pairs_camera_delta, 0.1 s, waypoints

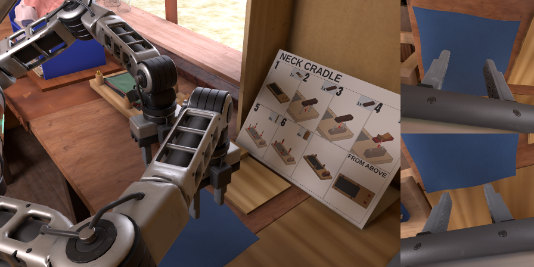R 13 134 678, -1 83 56, 80 -33 51, 48. L -83 63 781, -2 83 56, 86 -27 43, 50. Base. Camera 1517, 1 -83 -56

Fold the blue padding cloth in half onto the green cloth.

R: position x=+0 y=+25 z=+17 rotation rx=-0.2 ry=+0.5 rz=+0.2 | L: position x=+0 y=+25 z=+17 rotation rx=-0.1 ry=+0.1 rz=-0.1 | base forward=+0 left=+0 turn_left=+0.0
